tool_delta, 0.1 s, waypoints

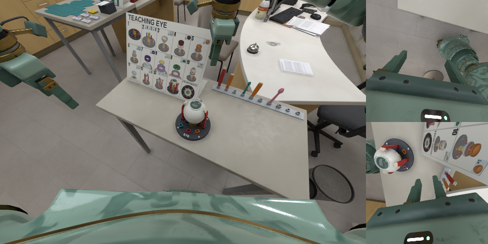R 106 251 412, -1 100 0, 2 0 100, 29. L -348 258 238, 0 100 -1, 89 -1 -45, 96. Base. Camera 478, 0 86 52, 100 0 0

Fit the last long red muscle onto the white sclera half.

R488513492499500547500 L500500500500500499500 B500500500
